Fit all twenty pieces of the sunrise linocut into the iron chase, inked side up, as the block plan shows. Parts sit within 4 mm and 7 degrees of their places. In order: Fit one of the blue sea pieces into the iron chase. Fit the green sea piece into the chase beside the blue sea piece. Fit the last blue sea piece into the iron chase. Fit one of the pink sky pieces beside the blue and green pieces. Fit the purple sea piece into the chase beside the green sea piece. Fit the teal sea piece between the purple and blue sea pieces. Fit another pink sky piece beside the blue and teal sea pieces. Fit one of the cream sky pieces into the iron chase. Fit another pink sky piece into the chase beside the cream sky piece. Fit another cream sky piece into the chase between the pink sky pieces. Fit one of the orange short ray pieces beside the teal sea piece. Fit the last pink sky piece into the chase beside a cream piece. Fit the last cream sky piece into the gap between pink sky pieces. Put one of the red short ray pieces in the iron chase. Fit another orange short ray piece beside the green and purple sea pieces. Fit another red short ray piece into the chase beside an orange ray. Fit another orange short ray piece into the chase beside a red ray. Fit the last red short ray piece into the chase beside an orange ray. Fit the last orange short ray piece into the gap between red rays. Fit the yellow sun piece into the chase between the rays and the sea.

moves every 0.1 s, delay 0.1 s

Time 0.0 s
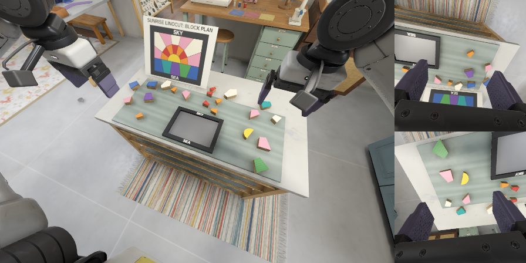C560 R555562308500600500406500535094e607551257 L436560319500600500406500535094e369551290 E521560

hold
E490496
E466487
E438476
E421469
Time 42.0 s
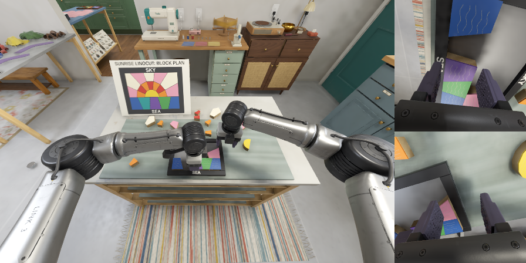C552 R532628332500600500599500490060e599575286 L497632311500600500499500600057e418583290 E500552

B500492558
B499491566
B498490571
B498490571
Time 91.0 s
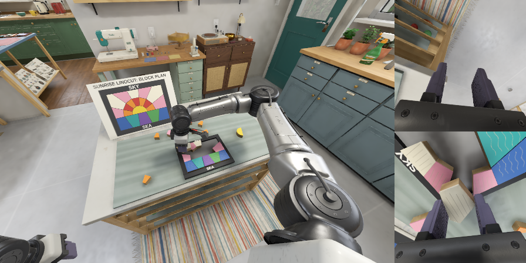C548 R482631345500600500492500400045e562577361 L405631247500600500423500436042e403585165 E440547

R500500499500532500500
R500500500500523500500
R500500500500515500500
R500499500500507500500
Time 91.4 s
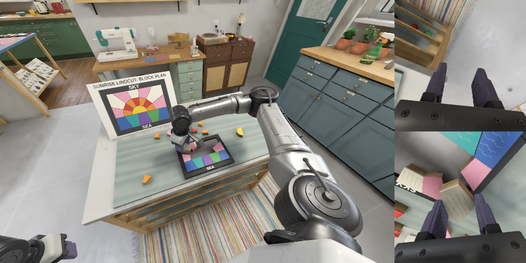C548 R482631345500600500452500412045e562578361 L405631247500600500423500436042e403585165 E440547

R500499500500502500500
hold
hold
R500503500
R501506500500501500500
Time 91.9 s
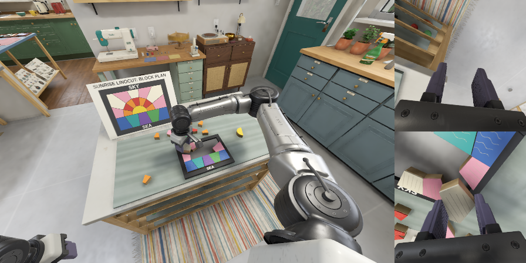C548 R482631345500600500449500414045e562578361 L405631247500600500423500436042e403585165 E440547

R501509499
R501509499
R502507499
R504506499
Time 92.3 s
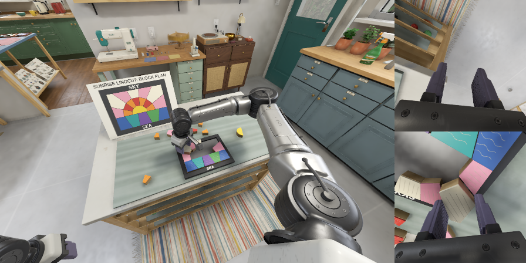C548 R482634345500600500448500415045e562579361 L405631247500600500423500436042e403585165 E440547

R503506499
R501507500
R499506500
R498505501
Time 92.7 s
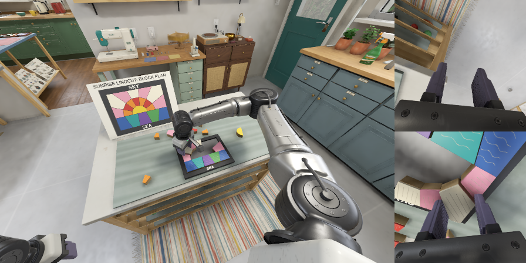C548 R483637344500600500448500415045e563580361 L405631247500600500423500436042e403585165 E440547

R498503501
R498502501
hold
hold
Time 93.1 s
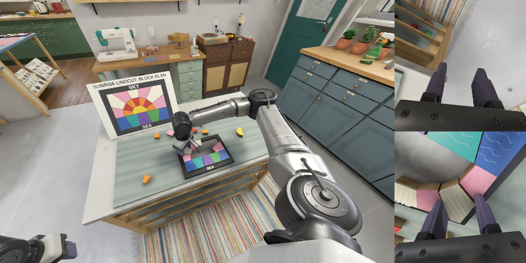C548 R483638345500600500448500415045e562580361 L405631247500600500423500436042e403585166 E440547

hold
R500499500500500500514
R500499500500500500506
hold
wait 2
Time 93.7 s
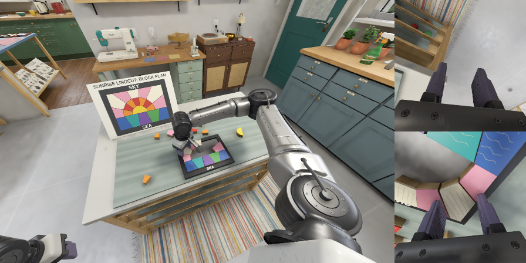C548 R483638345500600500448500415056e562580361 L405631247500600500423500436042e403585165 E440547

hold
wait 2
R500496500
R499492501500499500500
R494488504500497500500
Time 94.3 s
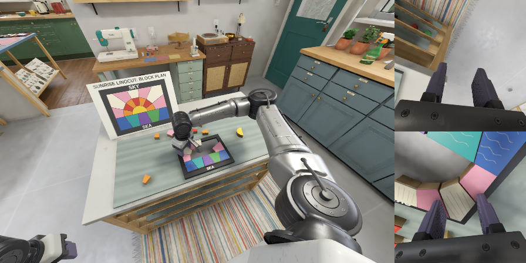C548 R483637345500600500448500415051e562580361 L405631247500600500423500436042e403585165 E440547

R488486508500494500496
R479487514500490500500e481494501
R472491519500487500500e474495501
R464495524500487500506e467498500
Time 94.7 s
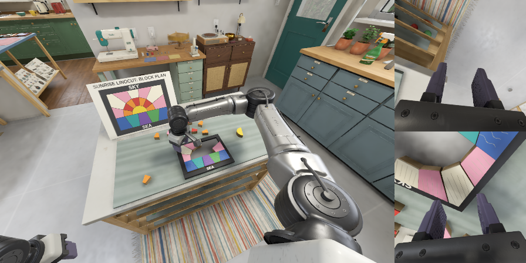C548 R478632348500600500456500410051e558579361 L405631247500600500423500436042e403584165 E440547

R460498527500487500500e464500499
R458500528500487500500
R458502529501487501500
R461501526501487501500
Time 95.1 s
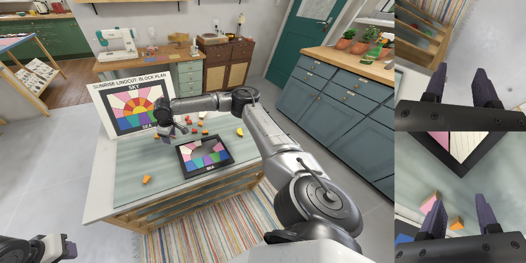C548 R461631359501600499474499403047e543578361 L405631247500600500423500436042e403585165 E440547

R466503523501487500500
R473503518501487500500
R479503514501487501500
R487503509501489501500
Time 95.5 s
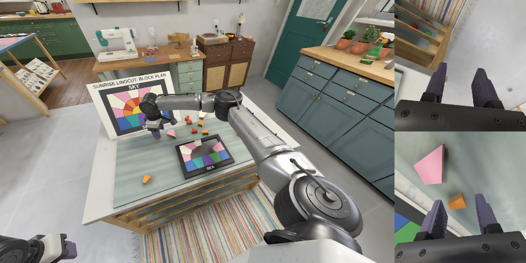C548 R447632369500600499493499400047e527580357 L405631247500600500423500436042e403584165 E440547

R492503506500492500500
hold
hold
hold
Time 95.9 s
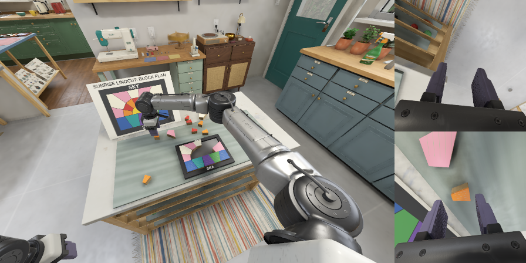C548 R442633371500600499505499400047e522580356 L405631247500600500423500436042e403584165 E440547

R500504500
R500508500
R499511499
R499512499
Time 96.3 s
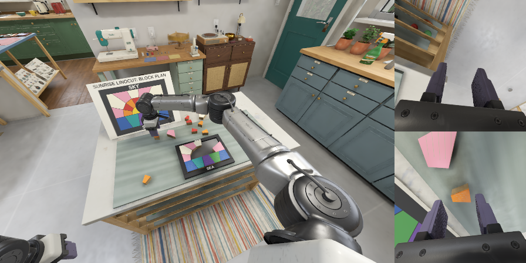C548 R442634371500600499505499400047e522581356 L405631247500600500423500436042e403584165 E440547

R500512500e500501499
R500510500
R500507500
R500505500
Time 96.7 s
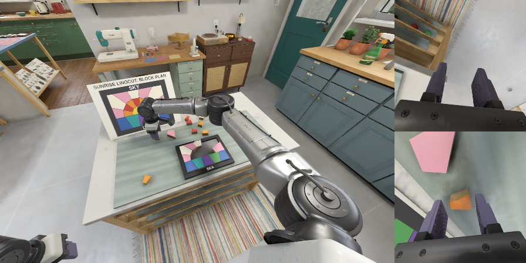C548 R442640371500600499505499400047e522583355 L405631247500600500423500436042e403585165 E440547

R500502500501500500500
R500500500
hold
R500499501500500500480
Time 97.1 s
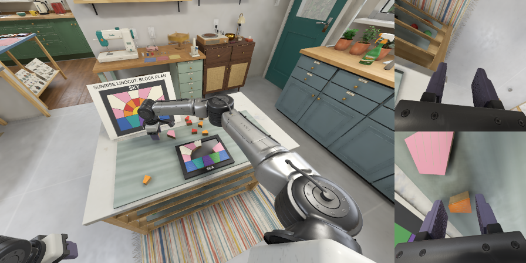C548 R442641371500600500505500400047e522584355 L405632247500600500423500436042e403585165 E440547

hold
R500500500
hold
hold
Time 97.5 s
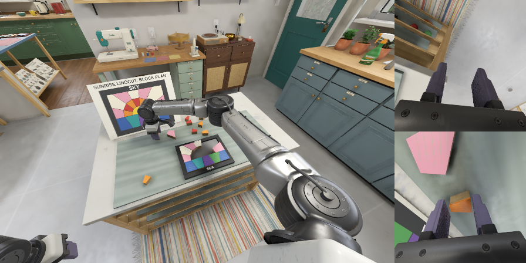C548 R442641371500600500505500400033e522584355 L405632247500600500423500436042e403585165 E440547

hold
hold
R500496500500500500493
R500492500500500500504
R500487500
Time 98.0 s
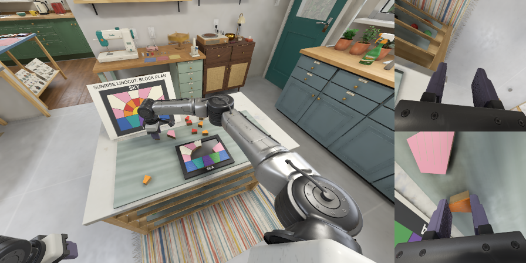C548 R442640371500600500505500400032e522583355 L405632247500600500423500436042e403585165 E440547

R500486500
R500488500
R500492500
hold
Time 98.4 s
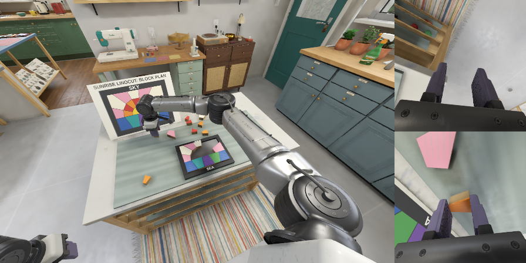C548 R442635371500600500505500400032e522581356 L405632247500600500423500436042e403585165 E440547

hold
hold
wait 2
R505492496500505500500
R511485492500510500500
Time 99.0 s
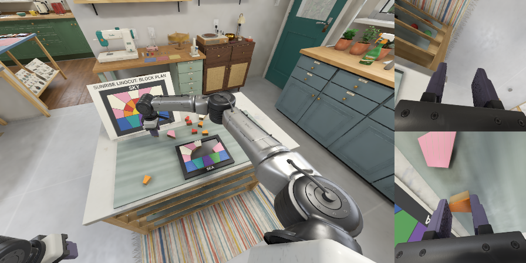C548 R442634371500600500505500400032e522581356 L405632247500600500423500436042e403585165 E440547

R519484488500515500500
R526488484499518500500
R532493479499519500500
R537497475499519500500e539494508
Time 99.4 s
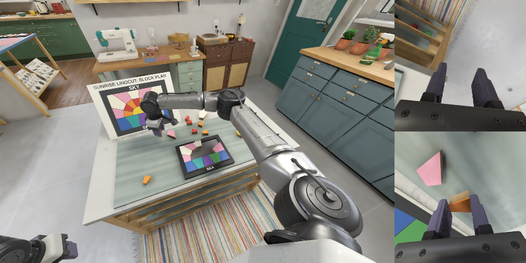C548 R451628365499600500482500402032e531579359 L405632247500600500423500436042e403585165 E440547

R539499473499519500500e539495506
R540499474499519499500
R539500474499519499500
R539502474499520499500
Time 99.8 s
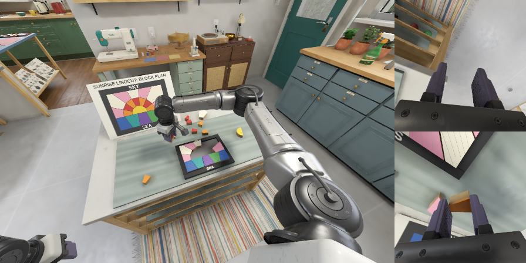C548 R468627354500600500455500411032e547577361 L405631247500600500423500436042e403584165 E440547

R539503473499520500500
R539504474500519500500
R536504476500519500500
R531504479499519499500
